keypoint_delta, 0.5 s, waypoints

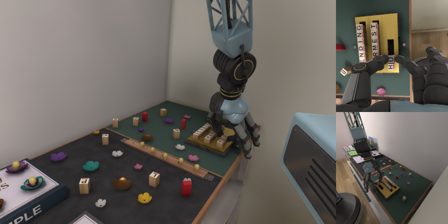R 218 339 667, 16 92 35, 78 10 -62, 14, tips 0 -20 175, 30 96 176, 0 17 177, -30 95 176. Base. Camera 394, 2 37 93, 100 -6 0

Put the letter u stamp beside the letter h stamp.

R494505502522503485501498501t500517493i500500500m500473488r500500500 B500500500
